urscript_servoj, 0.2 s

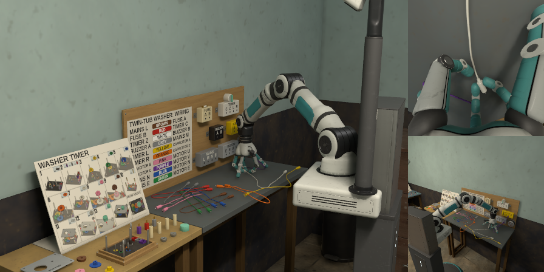R joints 38 55 72 -2 57 -21, 562 -405 1, -6 2 -100, 96 -28 -6, 25, tips 0 -20 133, 113 -36 129, 13 16 133, -13 16 133, -112 -36 130. Torso joints 642. Base. Camera -268 1811 721, 42 -88 -22, -90 -43 0
servoj([0.6707, 0.9537, 1.2538, -0.0264, 0.9924, -0.3680])
rq_move(215)
set_thumb([0.000, -0.020, 0.133])
set_index([0.113, -0.036, 0.129])
set_middle([0.013, 0.016, 0.133])
set_ring([-0.013, 0.016, 0.133])
set_little([-0.112, -0.036, 0.130])
set_torso([0.642])
set_base([0.000, 0.000, 0.0000])

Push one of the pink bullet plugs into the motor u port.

servoj([0.6707, 0.9576, 1.2535, -0.0278, 0.9946, -0.3673])
rq_move(224)
set_thumb([0.000, -0.017, 0.130])
set_index([0.110, -0.036, 0.132])
set_middle([0.010, 0.013, 0.131])
set_ring([-0.010, 0.013, 0.131])
set_little([-0.111, -0.036, 0.131])
set_base([0.000, 0.000, 0.0002])
